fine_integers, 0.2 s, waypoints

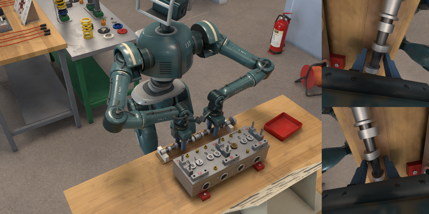R 332 -103 36, 0 0 -100, 100 1 0, 40. L 333 82 37, 0 1 -100, -100 -1 0, 40. Base. Camera 1218 -696 1162, -67 37 -64, 50 87 -2
33173,-10320,3646,-22116,-22253,23,3958,33325,8204,3660,-22251,22116,89,3958,0,0,0

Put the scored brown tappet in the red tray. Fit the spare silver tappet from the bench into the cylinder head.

33249,-10255,5546,-22115,-22255,21,3958,33325,8203,3960,-22252,22118,96,3958,-6,-7,0
